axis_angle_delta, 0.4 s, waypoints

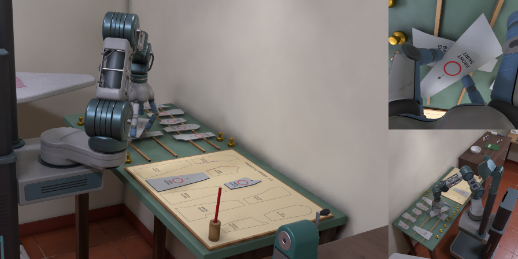R 384 157 49, 0 0 -100, 84 -55 0, 55, tips 0 -37 158, 112 0 148, 0 37 158, -112 0 148. Base. Camera -473 -1566 770, 50 79 -35, 86 -51 7

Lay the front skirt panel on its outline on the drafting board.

position: -0.9 -5.2 0.1; rotation: 0.00 0.01 1.00 26.2; gripper: 4.0; thumb: 0.0 0.5 -0.1; index: 0.0 0.0 0.0; middle: 0.0 -0.7 -0.2; ring: 0.0 0.0 0.0
base: 0.0 0.0 0.0
